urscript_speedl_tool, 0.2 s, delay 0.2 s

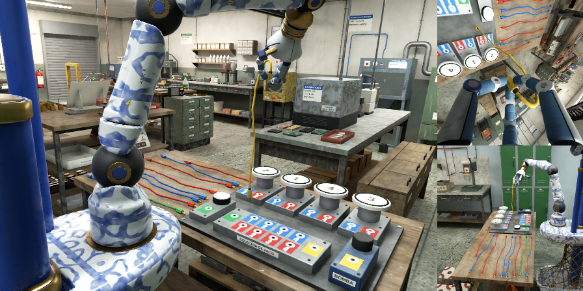R 148 43 898, -18 75 64, -20 -66 72, 11, tips 0 -15 145, 12 7 145, -10 6 145. Base. Camera 1363, 1 26 96, 100 -3 0

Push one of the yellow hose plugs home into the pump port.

speedl(in_tool([0.014, 0.000, 0.000, 0.00, 0.00, 0.00]), a=5)
rq_move(233)
set_thumb([0.000, 0.000, 0.000])
set_index([0.000, 0.000, 0.000])
set_middle([0.000, 0.000, 0.000])
set_base([0.000, 0.000, 0.00])
